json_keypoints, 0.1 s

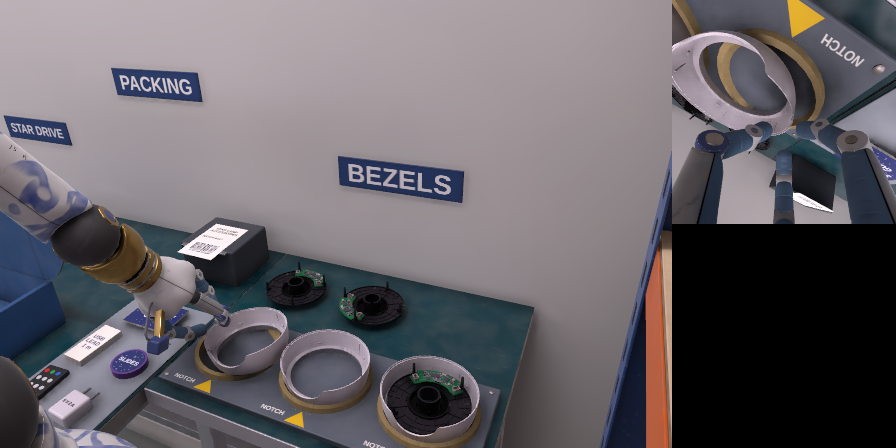R 437 -101 61, 41 -38 -83, 55 83 -11, 30, tips 0 -23 146, 20 11 146, -20 11 146. Base. Camera -236 -281 557, 88 -3 -47, -6 -100 -6
{"arm": {"points": [387.3, -55.3, 160.4, 423.0, -121.7, 63.7, 450.2, -80.6, 58.2], "thumb": [0.0, -22.5, 146.4], "index": [20.2, 11.3, 146.3], "middle": [-19.7, 11.3, 146.3]}, "base": [0.0, 0.0, 0.000]}

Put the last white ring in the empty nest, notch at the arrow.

{"arm": {"points": [386.7, -56.0, 157.2, 424.1, -119.8, 60.2, 447.9, -83.9, 55.4], "thumb": [0.0, -17.5, 146.4], "index": [16.2, 9.3, 146.3], "middle": [-15.7, 9.3, 146.3]}, "base": [0.1, 0.1, 0.000]}
